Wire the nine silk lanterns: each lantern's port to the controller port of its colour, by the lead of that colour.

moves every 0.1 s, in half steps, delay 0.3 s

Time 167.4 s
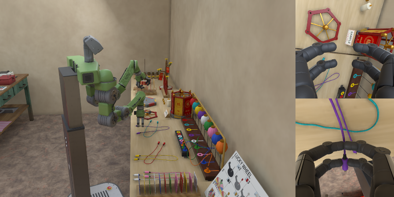C520 R486738747500599484500484401000t518494631i518505631m482512629r482488630e453681687 L495676829538586535584452526028t518522631i518478631m482478631r482522631e429674769

R498528518517500500500
R498542513515500499500e495526487
R498542507510500499500
R501532502
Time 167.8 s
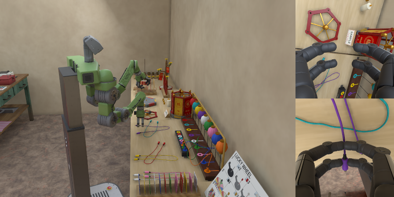C520 R485739751500600494500494400000t518494631i518505631m482512629r482488630e453684686 L495676829538586535584452526028t518522631i518478631m482478631r482522631e429674769

R500516500
R499504498
hold
hold
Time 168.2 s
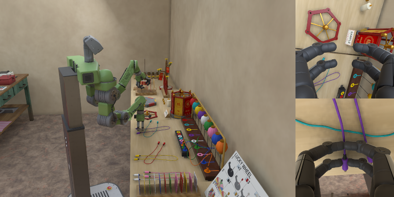C520 R485748753500600499500499400000t518494631i518505631m482512629r482488630e452689684 L495676829538586535584452526028t518522631i518478631m482478631r482522631e429674769

hold
R500506500
R500512500503500501500
R500512500
R499508498
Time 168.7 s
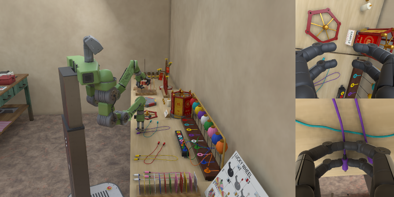C520 R485748753500600500500500400000t518494631i518505631m482512629r482488630e452689683 L495676829538586535584452526028t518522631i518478631m482478631r482522631e429674769

hold
hold
hold
R499500498t500521480i500469470m500470475r500530475
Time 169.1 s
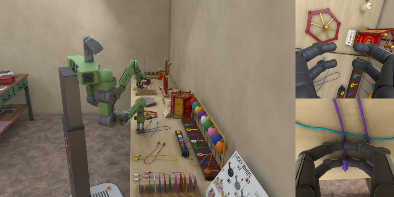C520 R486750753499600500500500400000t518494631i518505631m482511629r482488630e452690683 L495676829538586535584452526028t518522631i518478631m482478631r482522631e429674769

Rt500509490i500484485m500482488r500518488
Rt500493499i500505497m500500499r500500499
Rt500487501i500513500m500507501r500493501
Rt500487501i500515501m500509501r500492501
Rt500492501i500511502m500509502r500492502
Rt500498500i500504501m500503501r500497501
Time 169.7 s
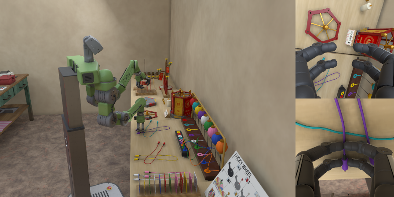C520 R485750753499600500500500400000t518491630i518507629m482512629r482488629e452690683 L495676829538586535584452526028t518522631i518478631m482478631r482522631e429674769

hold
R499492498r500501500
R499480498m500499500
R499464496
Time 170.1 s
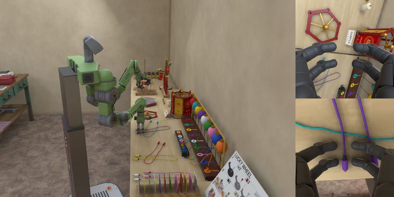C520 R486751753499600500500500400023t518480631i518519631m482520631r482480631e452690683 L495676829538586535584452526028t518522631i518478631m482478631r482522631e429674769

R499448498
R499452498
R499474498
hold
